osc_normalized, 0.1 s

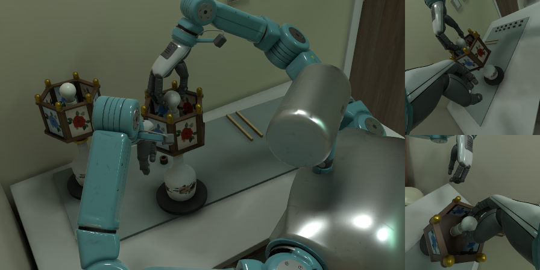R 562 -54 350, -2 -3 -100, 45 89 -3, 35, tips 15 21 124, 24 71 126, 7 72 125. L 499 140 312, 0 0 -100, -50 87 0, 24, tips 15 -27 124, 24 -66 125, 6 -66 125. Base. Camera 2 682 927, 43 -67 -60, -86 -51 -5

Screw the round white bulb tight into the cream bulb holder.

[-0.007, 0.002, -0.002, 0.001, -0.001, -0.304, 0.57, 0.000, 0.000, 0.000, 0.000, 0.000, 0.000, 0.000, 0.000, 0.000, 0.000, 0.000, 0.000, 0.000, 0.000, 0.000, 0.50, 0.000, 0.000, 0.000, 0.000, 0.000, 0.000, 0.000, 0.000, 0.000, 0.000, 0.000, 0.000]
